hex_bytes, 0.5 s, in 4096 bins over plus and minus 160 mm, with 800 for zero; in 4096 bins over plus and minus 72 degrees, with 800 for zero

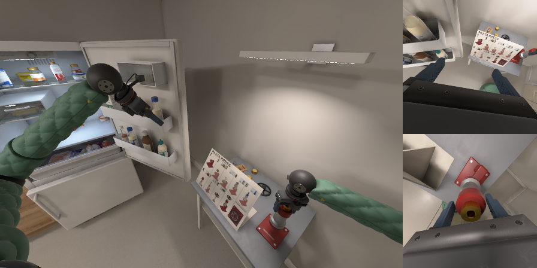R 394 649 343, 0 100 0, 100 0 -8, 71. L -207 247 519, 38 81 46, 70 8 -71, 110. Base. Camera 1685, 0 54 84, 100 0 0

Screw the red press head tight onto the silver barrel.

7F97FC8018017FC1885B8800800800800800800000800800800
